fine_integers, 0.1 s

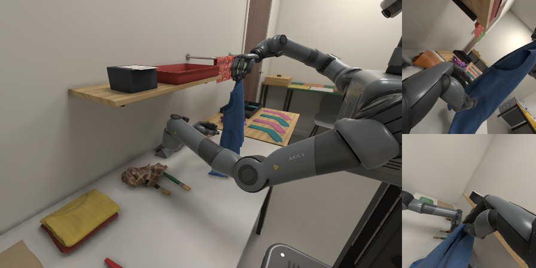R 510 -89 1203, 9 49 -87, 45 76 48, 0, tips 15 39 123, 24 50 125, 6 49 125, -13 47 121. L 569 -7 973, -78 -61 -17, -61 79 0, 34, tips 17 -22 123, 26 -73 124, 6 -73 125, -15 -73 121. Base. Camera 232 672 1317, 47 -77 -43, -85 -53 2
50993,-8860,120307,-7278,-29107,-8029,0,1501,3922,12313,2372,4993,12475,560,4926,12511,-1257,4706,12062,56899,-701,97306,5745,-16703,4824,3410,1666,-2203,12343,2588,-7257,12414,560,-7268,12503,-1488,-7262,12087,0,0,0

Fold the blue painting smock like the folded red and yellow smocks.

50989,-8857,120328,-7263,-29107,-8033,0,2286,7867,10061,2182,2509,11110,560,3499,11663,-1229,4702,12062,56426,-2044,97194,5611,-16697,4740,3502,1642,-2108,12355,2574,-7309,12418,560,-7274,12511,-1523,-7248,12090,1,0,2
